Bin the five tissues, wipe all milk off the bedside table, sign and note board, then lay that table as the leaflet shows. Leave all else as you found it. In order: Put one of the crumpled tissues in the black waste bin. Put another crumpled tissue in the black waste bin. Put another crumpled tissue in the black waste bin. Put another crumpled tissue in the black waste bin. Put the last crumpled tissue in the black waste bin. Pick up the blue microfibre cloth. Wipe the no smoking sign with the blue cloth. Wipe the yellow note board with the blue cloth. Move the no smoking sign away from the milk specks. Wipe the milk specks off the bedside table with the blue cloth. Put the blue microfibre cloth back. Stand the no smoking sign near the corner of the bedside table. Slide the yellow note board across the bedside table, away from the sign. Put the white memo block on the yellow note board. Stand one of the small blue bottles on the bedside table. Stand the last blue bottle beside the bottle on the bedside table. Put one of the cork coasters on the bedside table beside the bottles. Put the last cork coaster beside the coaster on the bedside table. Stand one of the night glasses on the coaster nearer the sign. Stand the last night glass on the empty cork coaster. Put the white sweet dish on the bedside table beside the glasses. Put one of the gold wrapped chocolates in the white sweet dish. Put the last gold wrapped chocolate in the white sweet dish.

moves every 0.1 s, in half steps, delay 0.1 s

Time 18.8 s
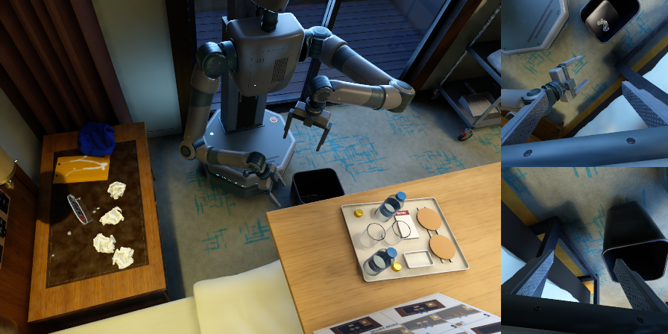C555 R563840436551584483534498594108e457811485 L575752451496600492592500460128e658704475

R349458422503546509500
R346458428503544509500
R345460434505544509500
R342458440505544509500e422468506
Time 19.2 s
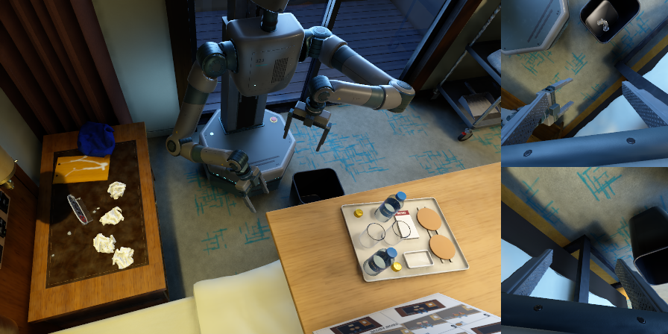C555 R536833424541587472558498582109e442806486 L575752451496600492592500460128e658704475

R341458445505544509500
R340458453505544507503
R337460459507544507500
R336460465507544505500
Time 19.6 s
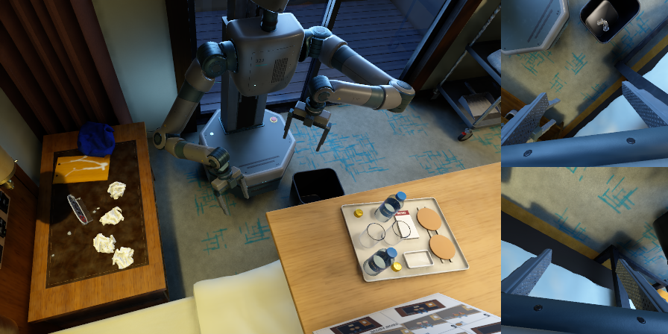C555 R508826416530589466577498564112e428799488 L575752451496600492592500460128e658704475

R335458471507544507500e425456523
R335458479507544505500e428456530
R334458485507544505500e431456534
R333460491507544505500e433454537
